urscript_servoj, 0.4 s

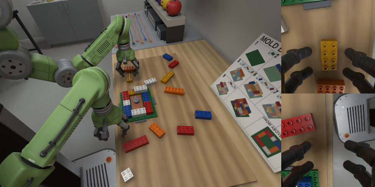R joints -35 -57 78 90 124 142 -11, 287 -53 869, 0 0 -100, -98 18 0, 51, tips 19 -33 147, 18 33 147, -18 33 147, -18 -33 147. L joints 13 -13 48 84 105 165 74, 445 281 865, 0 0 -100, -95 31 0, 50, tips 18 33 146, 18 -33 147, -18 -33 147, -18 33 147. Torso joints 699. Base. Camera 329 -362 1356, 17 67 -72, 94 -34 -9
servoj([-0.6085, -0.9941, 1.3537, 1.5640, 2.1711, 2.4859, -0.1852]) # right
rq_move(153) # right
set_thumb([0.019, -0.033, 0.147]) # right
set_index([0.018, 0.033, 0.147]) # right
set_middle([-0.018, 0.033, 0.147]) # right
set_ring([-0.018, -0.033, 0.147]) # right
servoj([0.2242, -0.2277, 0.8342, 1.4587, 1.8268, 2.8820, 1.2899]) # left
rq_move(154) # left
set_thumb([0.018, 0.033, 0.146]) # left
set_index([0.018, -0.033, 0.147]) # left
set_middle([-0.018, -0.033, 0.147]) # left
set_ring([-0.018, 0.033, 0.147]) # left
set_torso([0.699])
set_base([0.000, 0.000, 0.0000])

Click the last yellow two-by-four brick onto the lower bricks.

rq_move(152) # right
servoj([0.2345, -0.2016, 0.7736, 1.4893, 1.8461, 2.8626, 1.3317]) # left
rq_move(155) # left
set_thumb([0.018, 0.033, 0.147]) # left
set_base([0.000, 0.000, 0.0001])
